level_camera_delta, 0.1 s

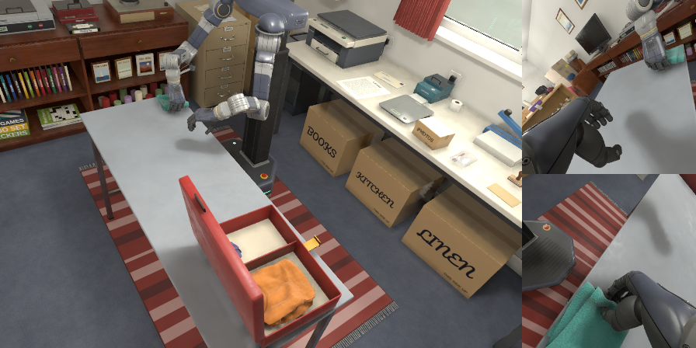R -283 1095 1617, -25 89 37, 50 45 -74, 8, tips 16 38 123, 21 60 125, 4 62 124, -13 58 122, -27 59 109. L -127 983 1293, -21 98 5, 95 21 -24, 45, tips 15 -17 124, 21 -77 125, 4 -77 125, -13 -77 122, -27 -79 109. Base. Camera 1120, 9 68 73, 99 -13 0

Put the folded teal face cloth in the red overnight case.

R499490500500500500492t501509497i500494498m500498499r500499500l500500500 L500500500t500500500i500499500m500500500r500500500l500500500 B500500500
